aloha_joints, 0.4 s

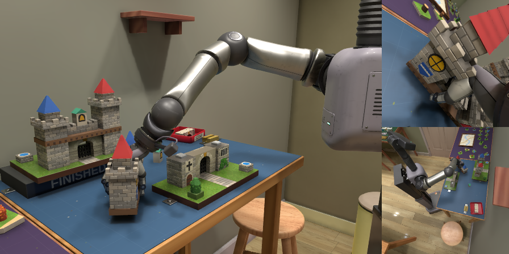R joints 108 5 53 82 72 43 -106, 571 93 36, 1 -5 -100, 95 31 0, 50, tips 14 6 105, 17 69 105, 3 68 105, -11 67 102. Torso joints 809. Base. Camera 344 741 352, 12 -96 -24, -99 -12 0
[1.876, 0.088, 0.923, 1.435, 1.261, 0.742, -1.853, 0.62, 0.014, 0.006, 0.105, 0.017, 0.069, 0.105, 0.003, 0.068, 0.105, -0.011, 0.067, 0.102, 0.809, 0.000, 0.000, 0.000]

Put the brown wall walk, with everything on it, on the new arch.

[2.072, 0.191, 0.975, 1.619, 1.372, 0.886, -1.794, 0.44, 0.013, 0.043, 0.096, 0.017, 0.047, 0.101, 0.003, 0.057, 0.103, -0.010, 0.061, 0.101, 0.809, 0.000, 0.000, 0.000]
